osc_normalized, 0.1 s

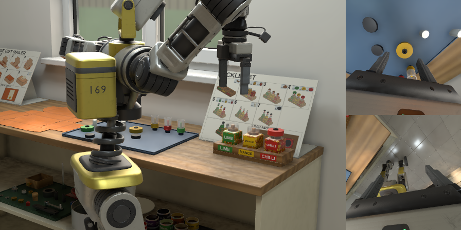R 279 -197 1179, 0 0 -100, 0 -100 0, 110. L 254 584 937, 0 0 -100, 53 85 -1, 72. Base. Camera -405 -1454 1427, 37 90 -23, 93 -37 1

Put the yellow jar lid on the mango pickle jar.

[0.000, 0.000, 0.000, 0.000, 0.000, 0.000, -1.00, -0.001, 0.007, -0.010, 0.000, -0.015, 0.007, -0.31, 0.000, 0.000, 0.000]
